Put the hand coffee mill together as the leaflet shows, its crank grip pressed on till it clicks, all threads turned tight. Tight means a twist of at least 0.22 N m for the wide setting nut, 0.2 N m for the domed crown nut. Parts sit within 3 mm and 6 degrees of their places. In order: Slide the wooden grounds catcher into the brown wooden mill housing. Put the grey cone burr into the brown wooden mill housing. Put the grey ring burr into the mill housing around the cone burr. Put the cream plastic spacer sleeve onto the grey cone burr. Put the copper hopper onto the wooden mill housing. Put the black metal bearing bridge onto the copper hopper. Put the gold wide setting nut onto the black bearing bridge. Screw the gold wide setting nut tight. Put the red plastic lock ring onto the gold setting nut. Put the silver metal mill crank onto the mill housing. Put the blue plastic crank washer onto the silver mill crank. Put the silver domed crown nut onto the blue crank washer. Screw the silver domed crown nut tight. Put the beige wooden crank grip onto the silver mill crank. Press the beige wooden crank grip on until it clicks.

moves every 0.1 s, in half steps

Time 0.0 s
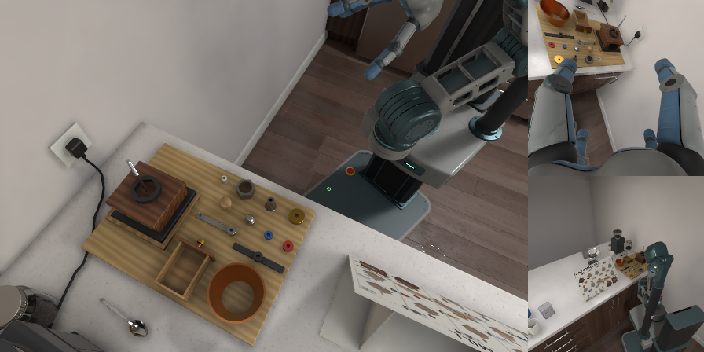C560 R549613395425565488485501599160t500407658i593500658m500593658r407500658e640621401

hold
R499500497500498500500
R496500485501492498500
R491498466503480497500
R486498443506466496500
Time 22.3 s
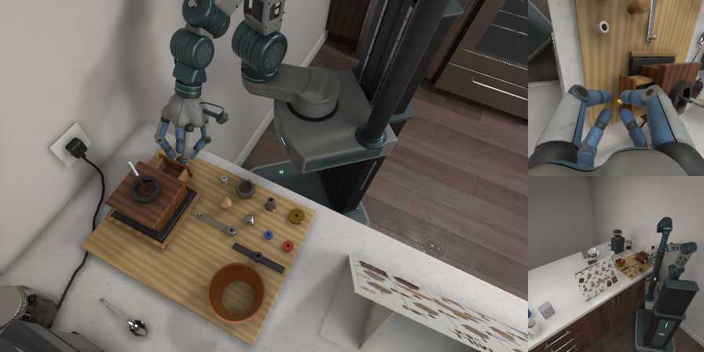C560 R449681370479588457409466475028t500476657i523500657m500523657r476500658e504586444

R479504458e466496468
R488500477e481498483
hold
R500498500
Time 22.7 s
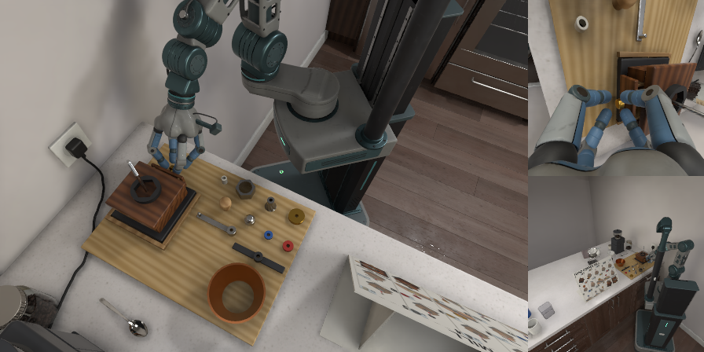C560 R446681364479588456409466476028t500476657i523500657m500524657r476500658e499586439

Ri501500500
hold
R499500497
R496500494
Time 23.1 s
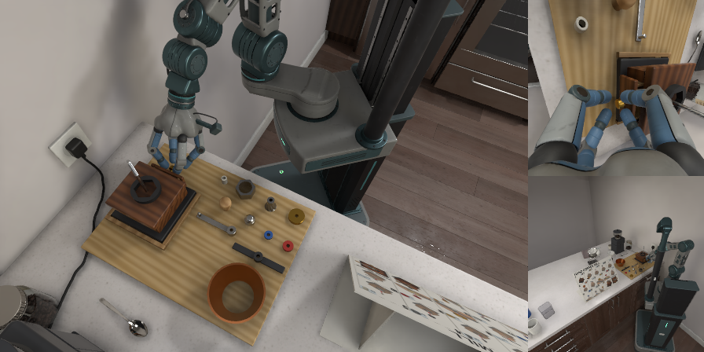C560 R446681364479587456409466476028t500476657i523500657m500524657r476500658e499586439

R495500491
R495500491
R497500492
R497500492
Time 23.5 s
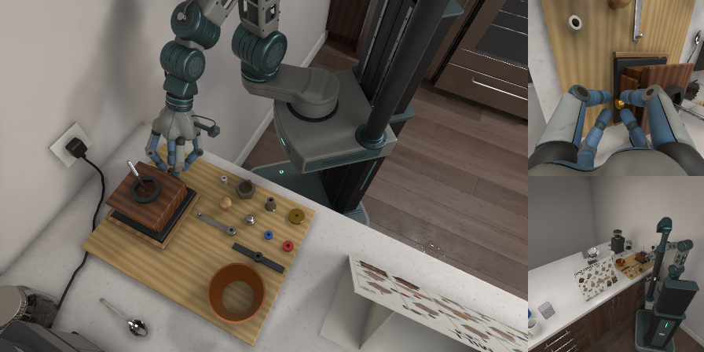C560 R446681362479587456409466475028t500476657i524500657m500524657r476500658e498586438

R495498491
R494498489m500501501
R500500500i501500501 B500500500
Ri503500502m500503502
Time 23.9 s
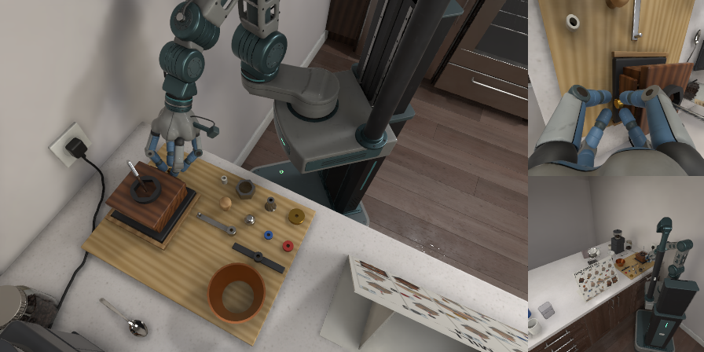C560 R445681362479587456409466476027t500476657i522500657m500522657r476500658e498586437

Rm500504502
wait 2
Rm500503501
R500496500502500501500t500496500i505500500m500507501r496500500
R508476512505504509500i506500500
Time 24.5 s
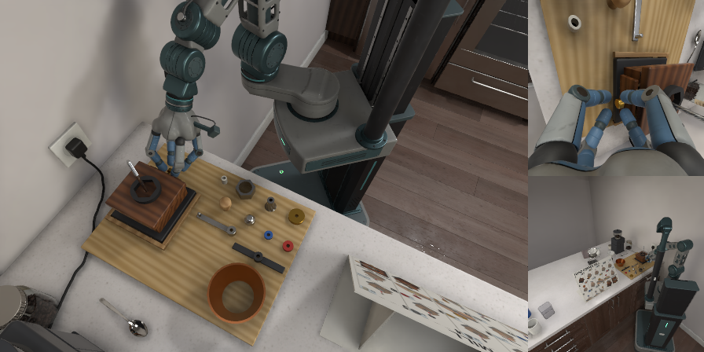C560 R445681362479588457409466475029t500476657i524500658m500523657r476500658e498586438

R522456519509504515500i506500500m500508501
R550454506506502507500i502500500m500503500
R573464484499498493500i499500500m500499499e511504540
R586474468496496483500m500497499
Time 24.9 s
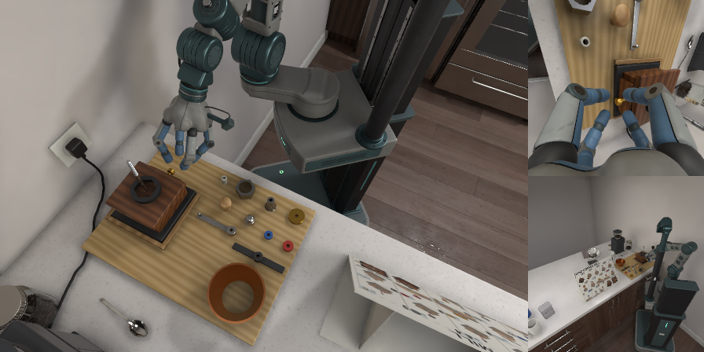C560 R454672362475588459410463476038t500473657i529500658m500530658r473500658e504587447

R591478461497496481500
R592480455498496484500
R592482455498496484500
R592482460499496482500
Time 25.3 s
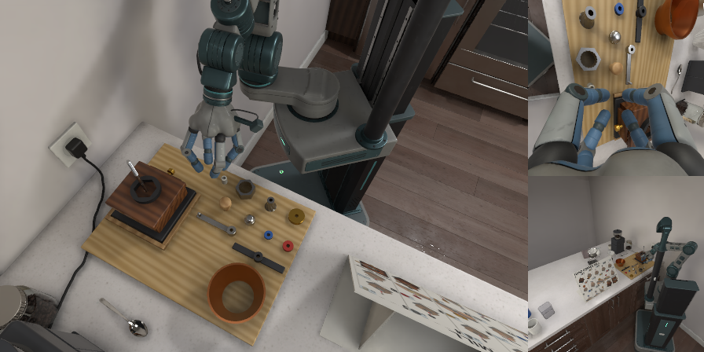C560 R474668354486589457407473474036t500473657i527500658m500527657r472500658e502588448

R589484461501496483500
R583496460506496485500
R574510465515496487500
R560520472524498491500
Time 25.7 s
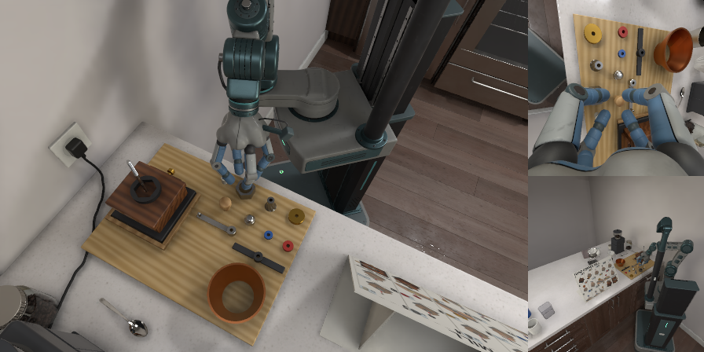C560 R492667346497592461406485471036t500473657i527500658m500527657r472500658e498587441

R548528480531498494500
R540534483535500496500
R539538482534500497500
R539540482535500500500
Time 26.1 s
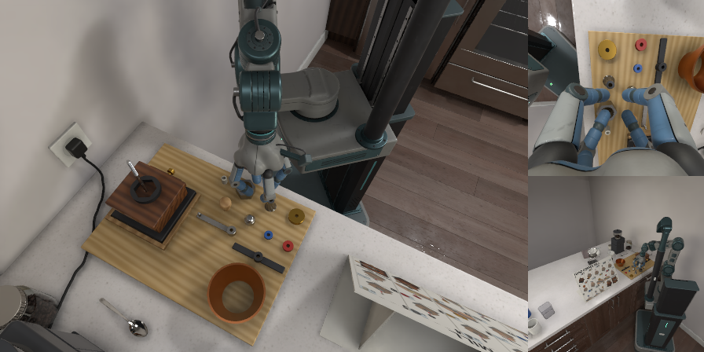C560 R501674342500599484405495468036t500473657i527500658m500527657r472500658e497586421

R538538484532500501500
R524524491522500501500
R508508497
R499500502
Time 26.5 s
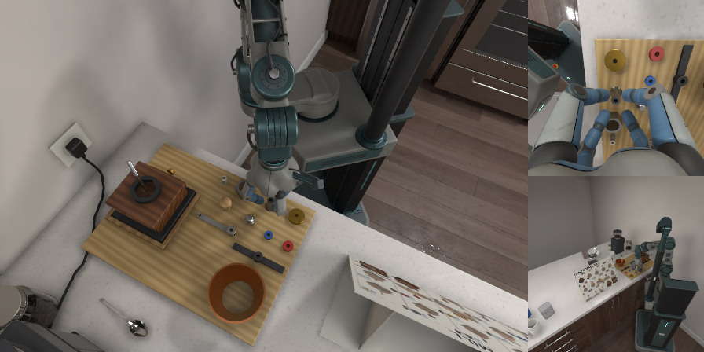C560 R507679340500600501405500468036t500473657i527500658m500527657r472500658e499586407

hold
hold
R500510500
R500520500
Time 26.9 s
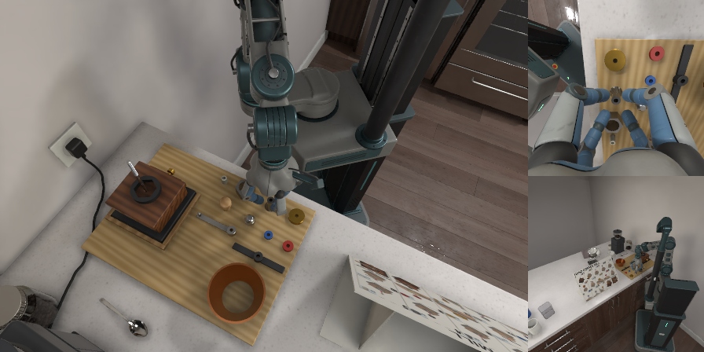C560 R506680341500600500405500468036t500473657i527500658m500527657r472500658e499586407

R500526500
R500526500
R500516500
hold
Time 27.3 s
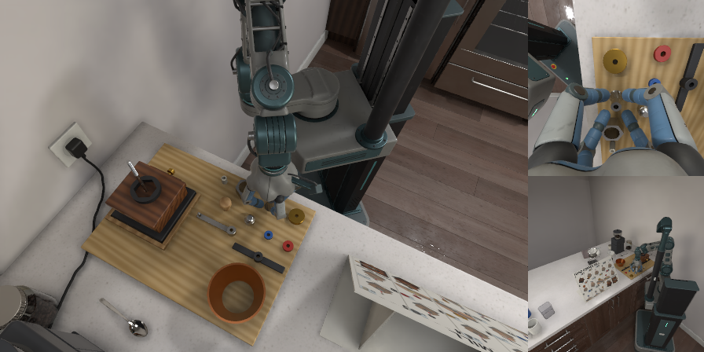C560 R506685340500600500405500468036t500473657i527500658m500527657r472500658e500587404

hold
Rt500504500i495500500m500495500r506500500
hold
Rt500504500i495500500m500495500r506500500
Rt500504500i495500500m500495500r506500500
